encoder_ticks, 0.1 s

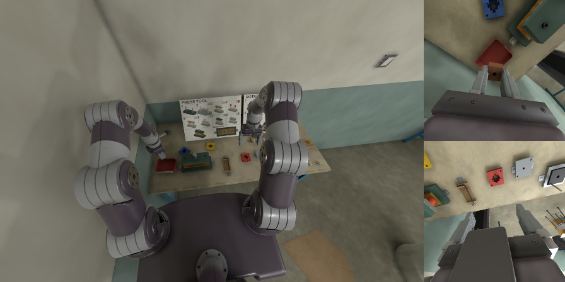R joints 13 39 18 88 -4 48 -7, 434 -285 203, -24 -1 -97, -5 -100 2, 94. L joints 6 32 33 90 1 25 111, 452 226 157, 1 -1 -100, -88 -47 0, 30. Torso joints 857. Camera 14 -9 881, 56 -8 -82, -14 -99 0
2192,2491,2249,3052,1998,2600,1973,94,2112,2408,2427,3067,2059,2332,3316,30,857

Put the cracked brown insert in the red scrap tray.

2192,2492,2248,3051,1998,2600,1974,94,2128,2471,2447,3034,2047,2282,3326,19,857
